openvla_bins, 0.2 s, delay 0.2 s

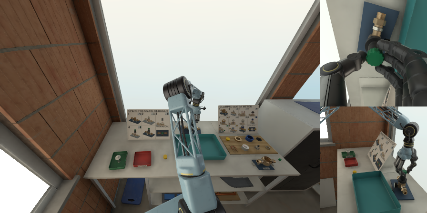R 326 134 1077, -1 84 55, 0 55 -84, 34, tips 0 -26 175, 30 15 175, 0 31 178, -30 15 175. Camera 858, 0 -84 -55

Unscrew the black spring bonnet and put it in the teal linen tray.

128 128 128 129 68 87 32 128 125 129 128 130 128 128 129 128 128 129 128
